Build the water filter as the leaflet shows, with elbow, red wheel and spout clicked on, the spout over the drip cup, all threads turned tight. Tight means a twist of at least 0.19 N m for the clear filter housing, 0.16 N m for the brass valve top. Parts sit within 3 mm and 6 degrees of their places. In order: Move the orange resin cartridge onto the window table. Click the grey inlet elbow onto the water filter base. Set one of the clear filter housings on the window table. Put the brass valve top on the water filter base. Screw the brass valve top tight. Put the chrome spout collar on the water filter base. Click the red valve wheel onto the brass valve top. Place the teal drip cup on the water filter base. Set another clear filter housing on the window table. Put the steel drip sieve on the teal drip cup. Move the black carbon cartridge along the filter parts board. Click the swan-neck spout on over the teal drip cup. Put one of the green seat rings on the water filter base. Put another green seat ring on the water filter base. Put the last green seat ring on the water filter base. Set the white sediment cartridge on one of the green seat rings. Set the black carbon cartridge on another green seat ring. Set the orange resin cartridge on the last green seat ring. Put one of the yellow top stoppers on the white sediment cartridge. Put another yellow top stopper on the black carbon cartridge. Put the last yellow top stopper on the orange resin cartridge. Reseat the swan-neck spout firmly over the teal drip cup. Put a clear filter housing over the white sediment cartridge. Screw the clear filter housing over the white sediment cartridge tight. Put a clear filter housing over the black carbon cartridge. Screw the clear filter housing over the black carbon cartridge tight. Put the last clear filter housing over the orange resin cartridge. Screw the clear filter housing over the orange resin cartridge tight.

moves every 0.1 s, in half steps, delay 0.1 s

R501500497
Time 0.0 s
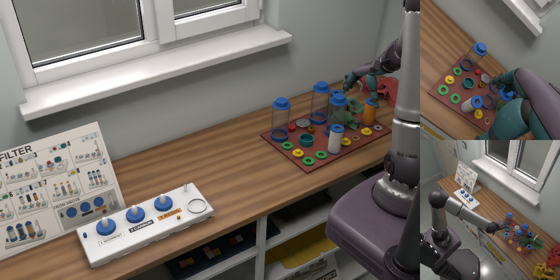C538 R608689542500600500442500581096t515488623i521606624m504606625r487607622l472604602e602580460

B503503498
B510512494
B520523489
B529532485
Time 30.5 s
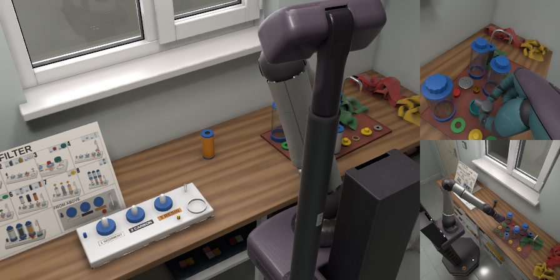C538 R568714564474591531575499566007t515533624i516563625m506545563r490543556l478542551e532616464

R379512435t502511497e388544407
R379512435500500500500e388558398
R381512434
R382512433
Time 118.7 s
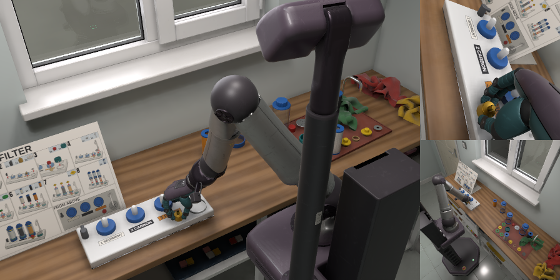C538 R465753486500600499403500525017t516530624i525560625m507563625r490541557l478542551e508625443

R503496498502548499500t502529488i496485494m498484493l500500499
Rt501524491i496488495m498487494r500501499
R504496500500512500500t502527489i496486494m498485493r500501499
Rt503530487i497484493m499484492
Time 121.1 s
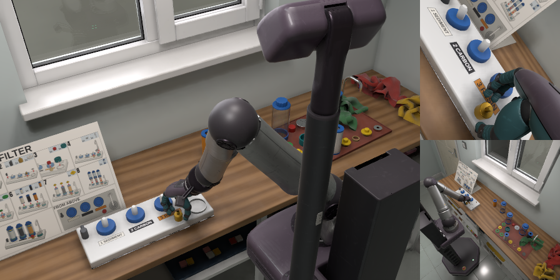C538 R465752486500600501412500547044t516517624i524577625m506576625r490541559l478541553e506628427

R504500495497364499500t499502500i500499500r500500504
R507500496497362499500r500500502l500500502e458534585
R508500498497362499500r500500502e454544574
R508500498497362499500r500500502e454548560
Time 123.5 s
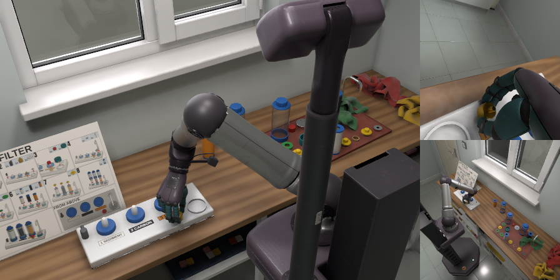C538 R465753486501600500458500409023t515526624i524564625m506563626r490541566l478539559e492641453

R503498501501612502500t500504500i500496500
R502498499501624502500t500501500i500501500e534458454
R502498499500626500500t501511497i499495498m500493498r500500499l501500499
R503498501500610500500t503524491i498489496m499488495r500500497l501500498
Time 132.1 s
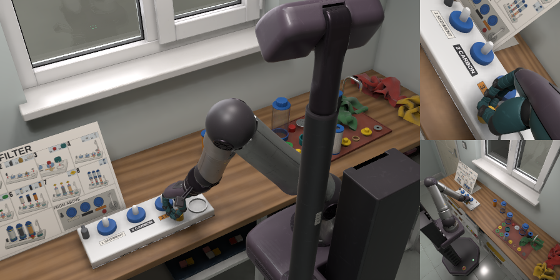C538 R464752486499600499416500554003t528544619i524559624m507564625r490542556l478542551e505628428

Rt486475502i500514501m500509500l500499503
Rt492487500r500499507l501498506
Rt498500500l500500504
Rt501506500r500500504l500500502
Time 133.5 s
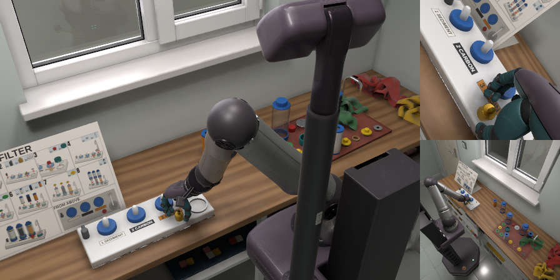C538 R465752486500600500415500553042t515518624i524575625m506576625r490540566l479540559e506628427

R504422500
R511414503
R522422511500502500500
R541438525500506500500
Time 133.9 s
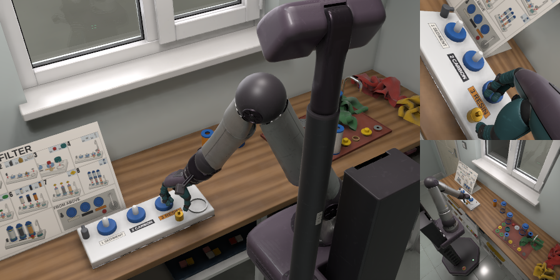C538 R466740486500600499415500553042t515518624i524575625m506576625r490540566l479540559e520618433

R566456541502510499500
R589470553502512499500
R605480561500514500500
R615484566500516500500
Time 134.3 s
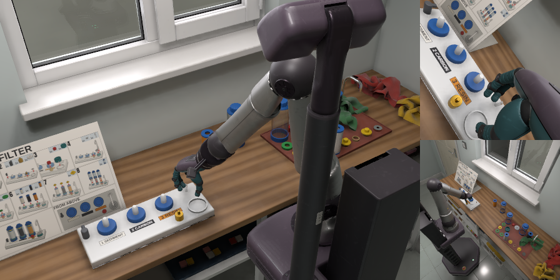C538 R479732495500600500419500559042t515518624i524575625m506576625r490540566l479540559e540610443

R618486567500516500500
R619488569500516500500
R618488567500516500500
R618490567500516500500
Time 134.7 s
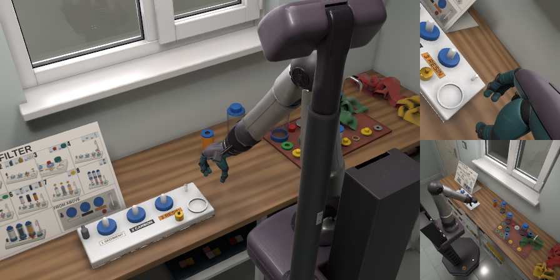C538 R497730505500600500424500566042t515518624i524575625m506576625r490540566l479540559e547608445

R617490570500516500500
R617492570499516498500
R619492569499516498500
R619492569499516498500
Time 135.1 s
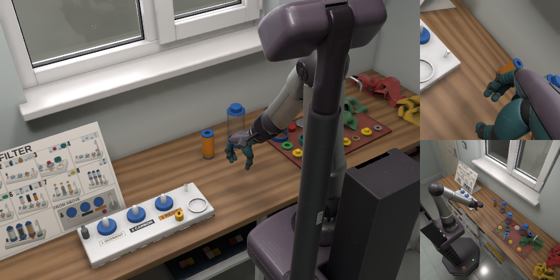C538 R516728517499600500431500572042t515518624i524575625m506576625r490540566l479540559e551608446

R619494569502516499500
R619494569502518499500
R619494569502518499500
R617494570500516500500
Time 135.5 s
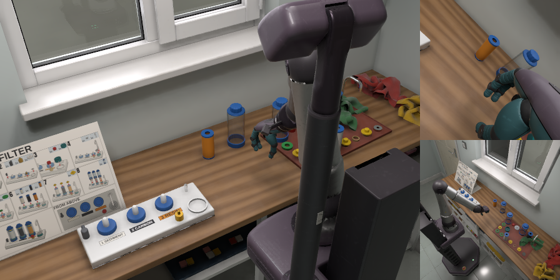C538 R536727530500600500439500579042t515518624i524575625m506576625r490540566l479540559e546609452

R617496570500516500500e458528590
R617496570500516500500e467532596
R619496569500516500500e479536599
R619496569500516500500e496538599
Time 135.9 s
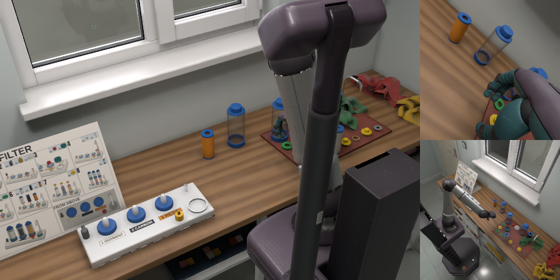C538 R556726542500600500446500584042t515518624i524575625m506576625r490540566l479540559e539613467

R618496567500516500500e508542596
R618496567502516499500e518542593
R618496567502516499500e526544591
R618496567502516499500e534546586
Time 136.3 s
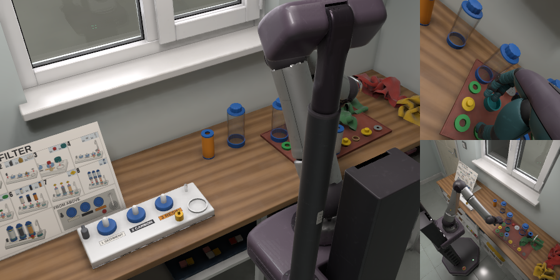C538 R576726554500600500455500589042t515518624i524575625m506576625r490540566l479540559e539620483

R618496567500518500500e541550582
R618496567500518500500e548552578
R618498567500516500500e555554574
R616500568502516499500e560556570
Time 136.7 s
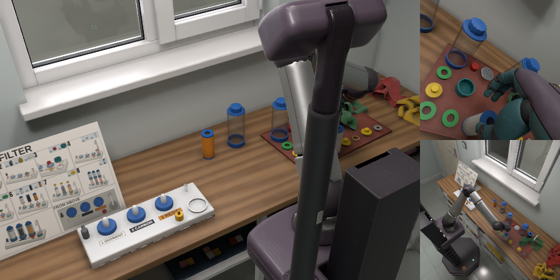C538 R596725566499600499464500593042t515518624i524575625m506576625r490540566l479540559e546629498

R615502566502516499500e566558564
R615504566502516499500e570562559
R615508566502516499500e576566554
R615512566502516499500e582570548
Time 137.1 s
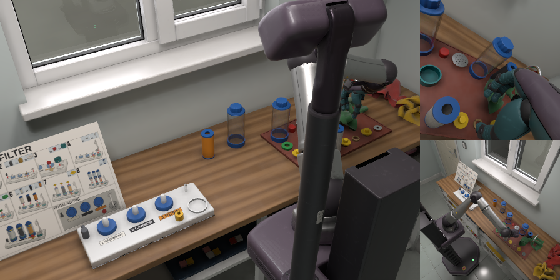C538 R619726580500600499474501597042t515518624i524575625m506576625r490540566l479540559e560642513

R615514566502518499500e586576543
R612518566502516499500e591578536
R610526565502516499500e595586531
R599534559502514499500e592586522
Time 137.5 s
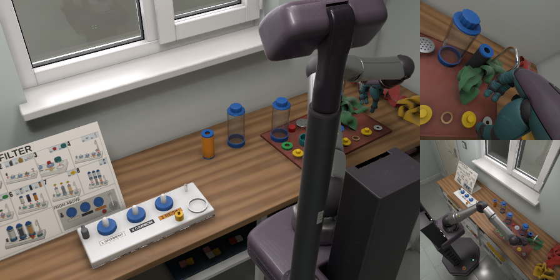C538 R636729591500600499482501598042t515518624i524575625m506576625r490540566l479540559e571652518

R585544549502512499500e584584515
R562554537502510499500
R539562521
R519560510
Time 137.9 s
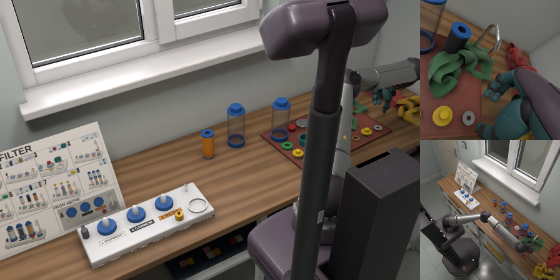C538 R650737599500600499489501599042t515518624i524575625m506576625r490540566l479540559e586666521

R508550502
R500534500
R499518498
hold
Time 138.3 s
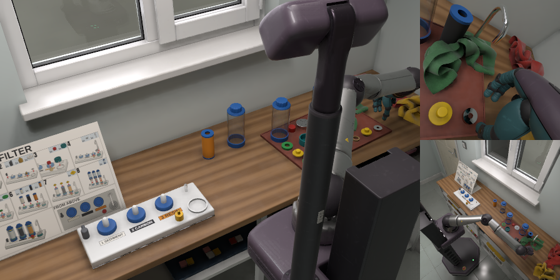C538 R652746600500600499490501599042t515518624i524575625m506576625r490540566l479540559e590672522

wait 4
R499496498
hold
R499496498
hold
hold
R498510497503502501500
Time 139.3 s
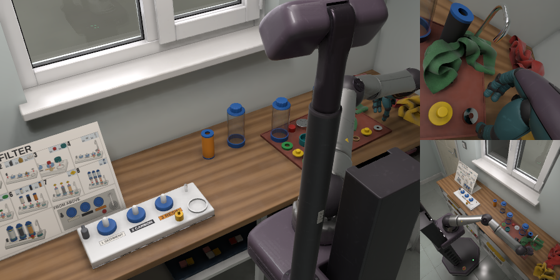C538 R652746600500600499490501599042t515518624i524575625m506576625r490540566l479540559e590672522

R498524497
R498542497
R499554498
R501558497e503536505
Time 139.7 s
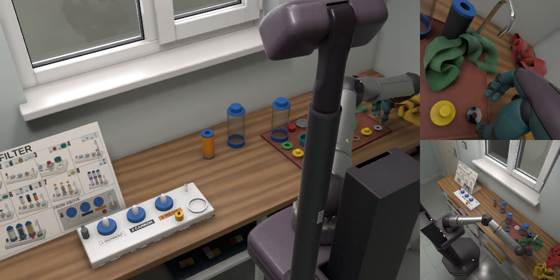C538 R652750600500600501490499600042t515518624i524575625m506576625r490540566l479540559e590673522

R501554497
R499542498
R499530498
R498518497
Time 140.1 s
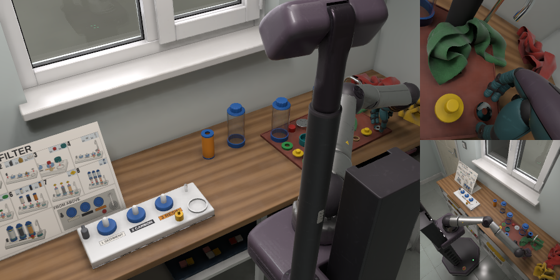C538 R652759600500600500490500600042t515518624i524575625m506576625r490540566l479540559e591679523

hold
hold
Rm500499500
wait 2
R501500497t501500501
R500498496
hold
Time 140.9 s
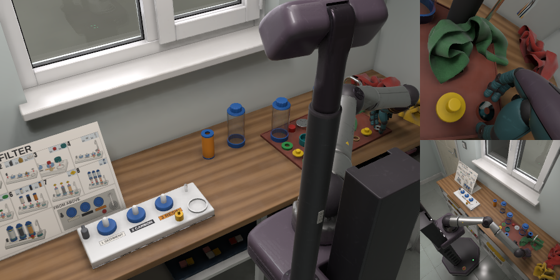C538 R652760600500600500490500600042t515518624i524575625m506575625r490540566l479540559e591680523

hold
Rt500499500
hold
Rt500498500
hold
Rt500505500i500495500m500495500
hold
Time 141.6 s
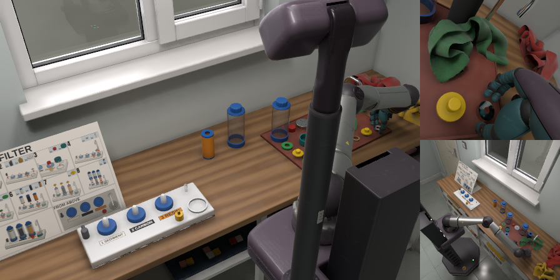C538 R652760600500600500490500600040t515519625i524574625m506574625r490540566l479540559e591680523

Rt500506500i500495500m500495500
Rt500506500i500495500m500495500
Rt500506499i500495500m500495500
Rt500506499i500495500m500495500
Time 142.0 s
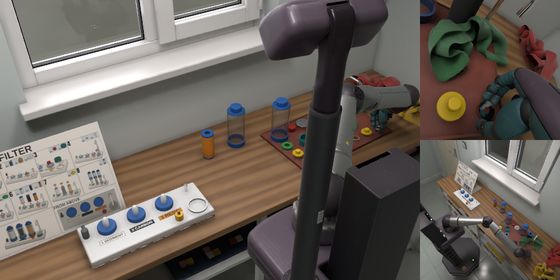C538 R652760600500600500490500600029t515524625i524568625m506568625r490540566l479540559e591680523

Rt500503500i500495500m500498500
Rt500502500i499499500
Rt501507498i499498499m500497498r500500499l500500499
Rt501512497i499497499m500495498r500500497l500500497
Rt501513497i499495499
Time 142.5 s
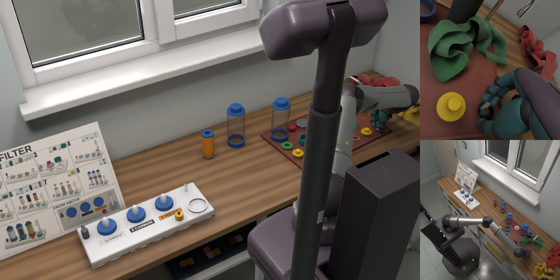C538 R652760600500600500490500600026t515525625i524566626m506566625r490540566l479540559e591680523

Rm500495498r500500497
Ri499494498r500500497l501501498
Rm500494498l501501498
Rr500500497l500501498
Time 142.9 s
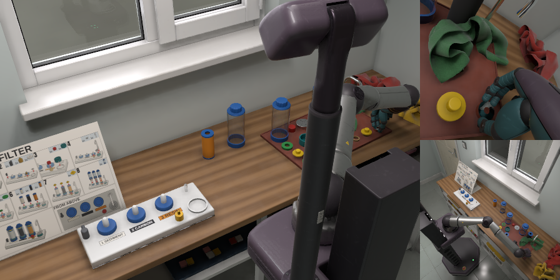C538 R652760600500600500490500600024t515526624i524566625m506566625r490540562l479540556e591680523

hold
R499496498i499495499r500500497l500500498
R496480497
R494458497r500501498l500501498
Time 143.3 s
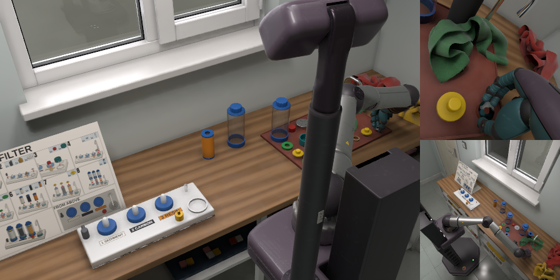C538 R652760600500600500490500600024t515526624i524565625m506566625r490540559l479541554e591680523

R483428491500496500500
R472406486500494500500
R455394477500490500500r499501499l500500499e448422493
R437390469500486500500e437414489
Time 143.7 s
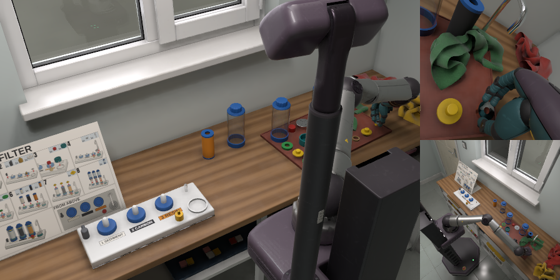C538 R649751599500600501489499599024t515526624i524566625m506566625r490541557l478542552e588672523

R419400463500482500500e428412485
R406416454500478500500r500501499e424412478
R394438449498476501500e421418473
R385456445498474501500e419424470
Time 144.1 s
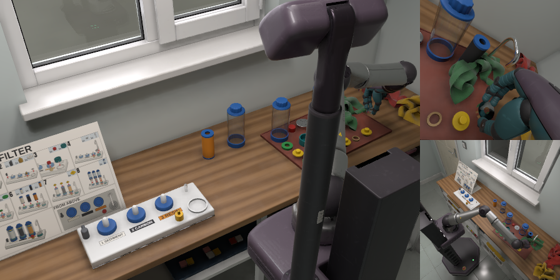C538 R635732593500600501478499598024t515526624i524566625m506566625r490542556l478542551e572653519

R379470444498472501500e421432466
R378480442498470501500e424436462
R377486440498470501500e426442459
R376490441500472500500e429444455
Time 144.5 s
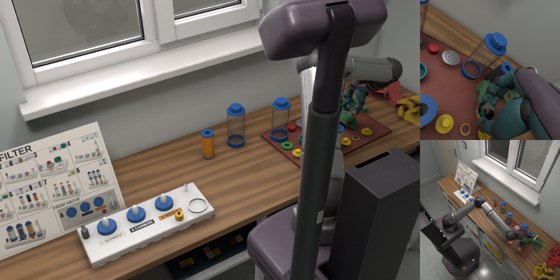C538 R615727583500600501462499593024t515526624i524566625m506566625r490542556l478542551e559642513

R376494441500472500500e434448452
R376498441498472501500e438452450
R377502440498472501500e444456449
R378504442498472501500e447460447
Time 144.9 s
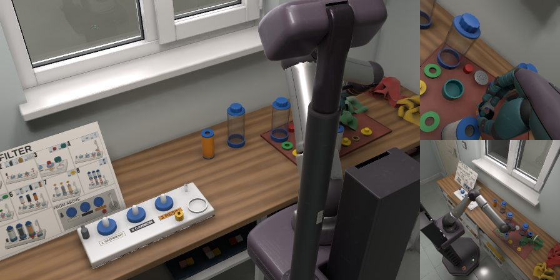C538 R596727575500600501449499586024t515526624i524566625m506566625r490542556l478542551e551635506

R378506442498470501500e451462445
R376508443500470500500e455464445
R376508443500472500500e459466443
R378510442500472500500e461468442
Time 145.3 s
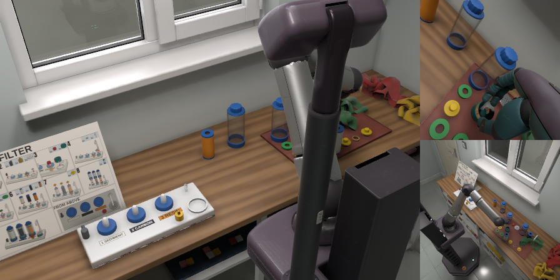C538 R575728565500600501435499576024t515526624i524566625m506566625r490542556l478542551e542628496

R378508442498472501500e465472442
R378508442498472501500e471474443
R379508444498472501500e473476444
R378510442500472500500e474480446
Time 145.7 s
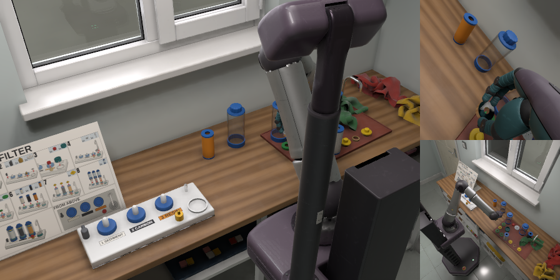C538 R554729555500600500424500565024t515526624i524566625m506566625r490542556l478542551e536623486

R378510442500472500500
R380510441500472500500
R381508443500472500500
R379508444498472501500t500512498i500495499m500495499e479490459
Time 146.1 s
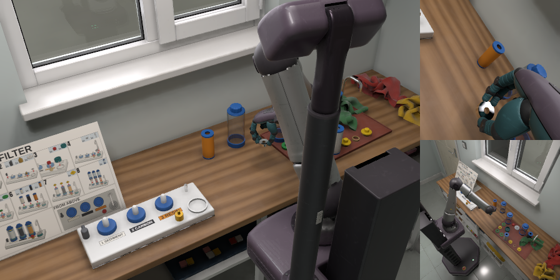C538 R530732544500600500413500549024t515526624i524566625m506566625r490542556l478542551e531618475

R379508444498472501500e477494463
R379508444500472500500e476498465
R379508444501472502500e478498469
R381508443501472502500e475502472
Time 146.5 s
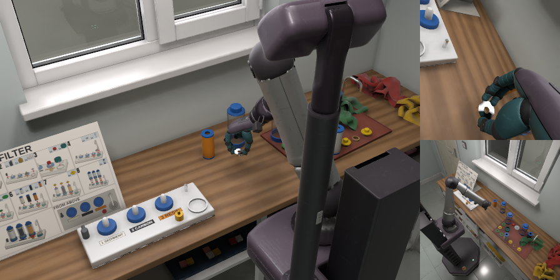C538 R512733535500600500407501536024t514527625i524566625m506567626r490542556l478542551e528618470

R381510443501472502500
R381510443500472500500
R385510445500474500500
R393512448498476501500
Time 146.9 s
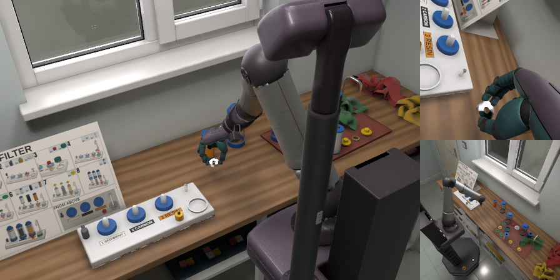C538 R491735526500600500402500520024t514527625i525566626m506567626r490542556l478542551e524618465

R409520457499480503500e462518494
R428526465501484502500
R450528475501488502500
R467524482500492500500
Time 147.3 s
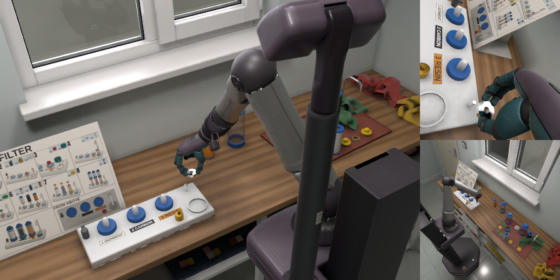C538 R473739517500600500400500506024t514527625i525566626m506567626r490542556l478542551e517622464

R483516491
hold
hold
hold
